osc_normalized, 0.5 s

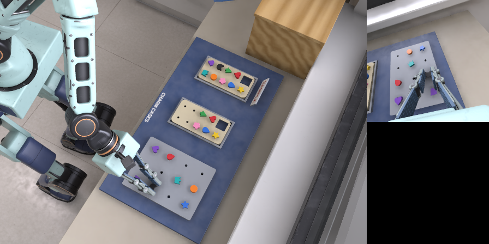R 508 -149 47, 59 -10 -80, -16 -99 0, 19. Camera 672 -401 1098, -13 39 -91, 94 35 2

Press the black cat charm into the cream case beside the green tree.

[0.019, 0.203, 0.184, 0.000, 0.000, 0.000, 1.00]
